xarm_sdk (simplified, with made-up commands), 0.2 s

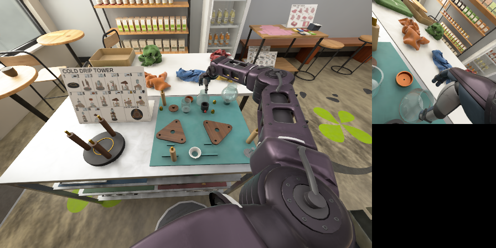R 628 -420 951, 0 0 -100, 99 -16 0, 63, tips 13 1 104, 20 77 105, 5 77 105, -9 34 56, -18 33 50. Base. Head -28 52. Camera 118 -38 1398, 55 -29 -78, -46 -89 0
arm.set_servo_cartesian([628.2, -420.4, 951.4, -179.9, -0.1, 80.5])
arm.set_gripper_position(662)
arm.move_thumb(12.6, 1.5, 104.5)
arm.move_index(20.1, 76.7, 105.0)
arm.move_middle(5.2, 76.9, 105.3)
arm.move_ring(-8.5, 33.7, 55.6)
arm.move_little(-18.3, 32.9, 50.1)
base.move(0.0, 0.0, 0.0)
head.move(-27.6, 51.6)

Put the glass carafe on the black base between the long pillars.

arm.set_servo_cartesian([630.1, -427.0, 950.7, -180.0, 0.5, 79.8])
arm.set_gripper_position(657)
arm.move_thumb(13.0, 1.9, 104.4)
arm.move_index(20.1, 76.9, 105.0)
arm.move_middle(5.2, 76.8, 105.3)
arm.move_ring(-8.6, 33.8, 55.8)
arm.move_little(-17.8, 33.0, 49.5)
base.move(0.1, 0.1, 0.0)
